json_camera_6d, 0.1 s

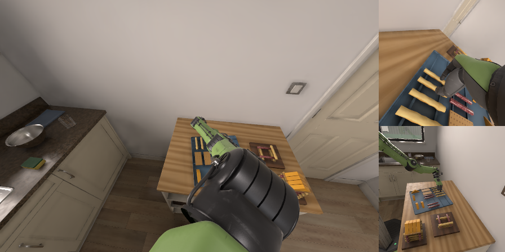R 174 101 929, 11 72 68, 99 -11 -5, 12, tips 15 28 125, 15 66 126, 7 43 74, -10 41 66. Base. Head -52 46. Camera 798, 0 -69 -72
{"arm": {"position": [0.174, 0.101, 0.929], "rotation": [-0.043, -0.685, 0.728, 0.993, -0.110, -0.046], "gripper": 0.012, "thumb": [0.015, 0.028, 0.125], "index": [0.015, 0.066, 0.126], "middle": [0.007, 0.043, 0.074], "ring": [-0.010, 0.041, 0.066]}, "base": [0.000, 0.000, 0.000], "head": [-0.909, 0.805]}

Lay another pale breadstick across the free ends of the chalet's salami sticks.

{"arm": {"position": [0.174, 0.109, 0.937], "rotation": [-0.043, -0.691, 0.721, 0.995, -0.098, -0.034], "gripper": 0.013, "thumb": [0.015, 0.027, 0.125], "index": [0.015, 0.067, 0.126], "middle": [0.007, 0.043, 0.073], "ring": [-0.010, 0.040, 0.065]}, "base": [0.000, 0.000, 0.000], "head": [-0.908, 0.805]}
